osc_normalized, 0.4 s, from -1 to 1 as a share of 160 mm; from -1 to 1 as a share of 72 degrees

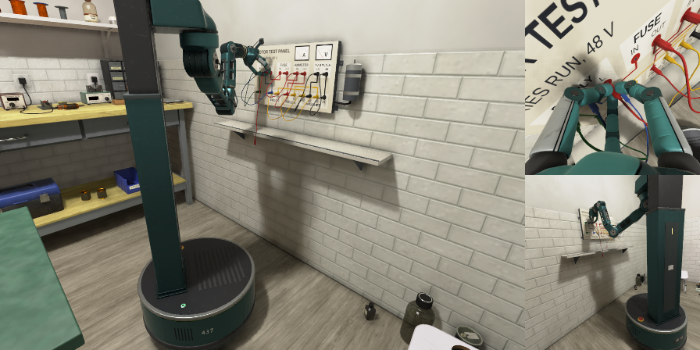R 468 392 1118, 80 3 -60, -44 -64 -63, 7, tips 0 -8 150, 11 6 152, -12 7 153. Base. Camera -40 -1054 1133, 30 88 -37, 95 -32 1

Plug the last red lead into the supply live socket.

[-0.021, 0.005, 0.023, 0.009, -0.011, 0.007, 0.72, 0.000, -0.064, 0.015, 0.079, 0.044, 0.026, -0.078, 0.049, 0.023, 0.000, 0.000, 0.000]
